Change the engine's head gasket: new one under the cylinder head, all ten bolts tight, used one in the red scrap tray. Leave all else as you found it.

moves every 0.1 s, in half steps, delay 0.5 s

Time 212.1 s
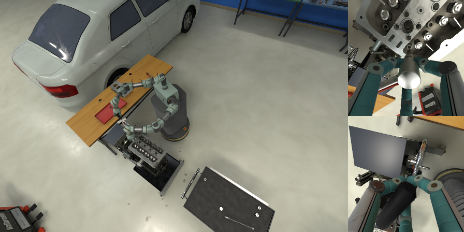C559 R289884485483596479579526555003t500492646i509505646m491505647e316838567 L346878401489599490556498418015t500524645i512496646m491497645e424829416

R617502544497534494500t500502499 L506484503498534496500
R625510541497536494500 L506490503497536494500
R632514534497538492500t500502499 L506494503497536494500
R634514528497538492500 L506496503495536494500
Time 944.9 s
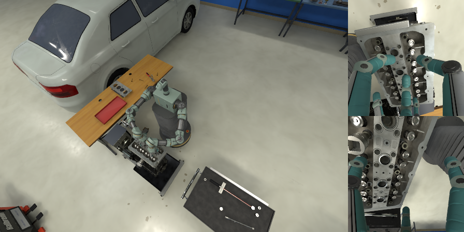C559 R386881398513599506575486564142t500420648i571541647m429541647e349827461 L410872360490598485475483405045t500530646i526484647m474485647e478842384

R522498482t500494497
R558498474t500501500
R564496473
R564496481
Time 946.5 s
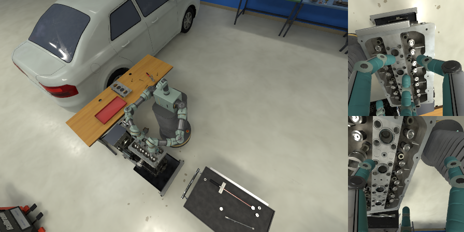C559 R378880404514599505574486565140t500429651i571541647m429541647e343828466 L410872360490598485475483405045t500530646i526484647m474485647e478842384

R563500491t500511505
R525500511t500514507
R476496525t500508503
R445494534t500501500
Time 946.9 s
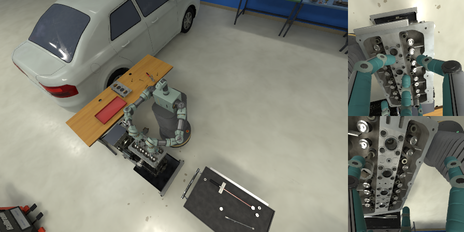C559 R377880400513599506576486564142t500411643i571541647m429541647e347827463 L409872360491598485475483405045t500530646i526484647m474485647e478842384

R439496535t500497499
R432498527t500492498
R431496515t500487496
R448496503t500483494
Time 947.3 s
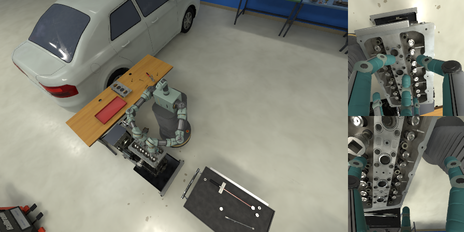C559 R386880398513599506575486564142t500420648i571541647m429541647e349827461 L410872360490598485475483405045t500530646i526484647m474485647e478842384

Rt500494497
Rt500501500
hold
R503496506
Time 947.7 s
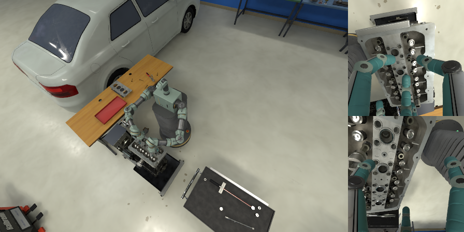C559 R376880404514599505575486565142t500426650i571541647m429541647e342828467 L410872360490598485475483405045t500530646i526484647m474485647e478842384

hold
hold
hold
R498498502
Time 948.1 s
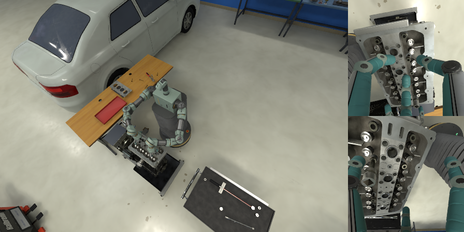C559 R371880403514599506575486564142t500415646i571541647m429541647e341828467 L409873360491598485475483405045t500530646i526484647m474485647e478842384

hold
R500498504
R500498504
hold
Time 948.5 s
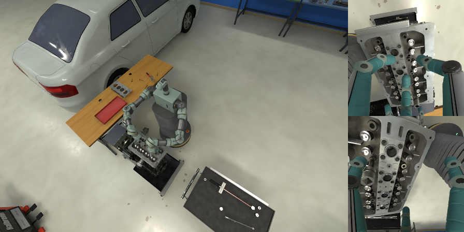C559 R372880404514599505575486564142t500417646i571541647m429541647e341828467 L410872360490598485475483405045t500530646i526484647m474485647e478842384

hold
R523500494
R545502483
R562502473
R559500472
R564498479
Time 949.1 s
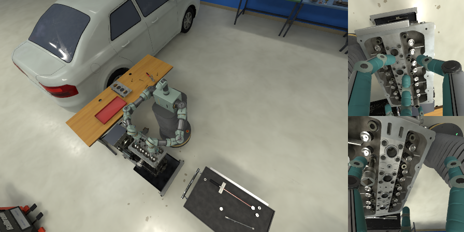C559 R372880404514599505575486564142t500417646i571541647m429541647e341828468 L409872360490598485475483405045t500530646i526484647m474485647e478842384

R563500491t500509504
R527500509t500513506
R478498524
R445494534t500501500
